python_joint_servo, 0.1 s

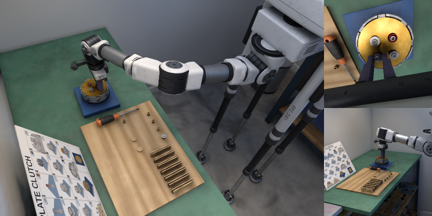R joints 2 100 104 71 76 80 -69, 748 -370 104, 0 0 -100, -2 -100 0, 19. Torso joints 669. Base. Camera 932 410 933, -35 -52 -78, -87 49 7
arm.servo_j([0.035, 1.739, 1.819, 1.232, 1.324, 1.395, -1.203])
arm.gripper.move(0.019)
torso.move(0.669)
base.move(0.000, 0.000, 0.000)

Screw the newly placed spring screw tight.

arm.servo_j([0.027, 1.722, 1.793, 1.233, 1.349, 1.414, -0.760])
arm.gripper.move(0.000)
